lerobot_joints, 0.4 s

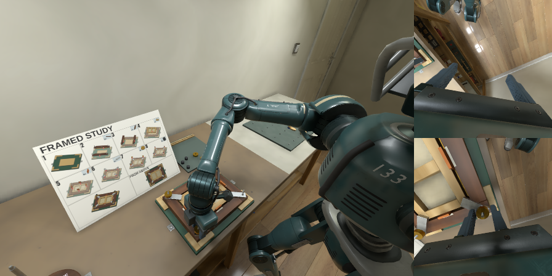R joints 91 14 -108 87 -88 73 -140, 463 -19 859, 0 0 -100, -53 85 0, 34. L joints -19 123 29 123 120 -78 44, 349 290 1057, 0 0 -100, 0 100 0, 110. Torso joints 379. Base. Camera 482 296 1432, -6 -82 -57, -100 3 6
{"right_j1.pos": 91.3, "right_j2.pos": 14.1, "right_j3.pos": -107.6, "right_j4.pos": 86.6, "right_j5.pos": -87.6, "right_j6.pos": 72.8, "right_j7.pos": -140.1, "right_grip.pos": 31, "left_j1.pos": -19.1, "left_j2.pos": 123.1, "left_j3.pos": 29.0, "left_j4.pos": 123.4, "left_j5.pos": 119.7, "left_j6.pos": -78.3, "left_j7.pos": 44.2, "left_grip.pos": 100, "t1.pos": 378.8, "forward.pos": 0.0, "left.pos": 0.0, "turn_left.pos": 0.0}

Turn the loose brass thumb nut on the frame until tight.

{"right_j1.pos": 90.8, "right_j2.pos": 14.2, "right_j3.pos": -106.9, "right_j4.pos": 86.5, "right_j5.pos": -88.2, "right_j6.pos": 73.4, "right_j7.pos": -164.8, "right_grip.pos": 31, "left_j1.pos": -19.1, "left_j2.pos": 123.1, "left_j3.pos": 29.0, "left_j4.pos": 123.4, "left_j5.pos": 119.7, "left_j6.pos": -78.3, "left_j7.pos": 44.1, "left_grip.pos": 100, "t1.pos": 378.7, "forward.pos": 0.1, "left.pos": 0.0, "turn_left.pos": 0.0}
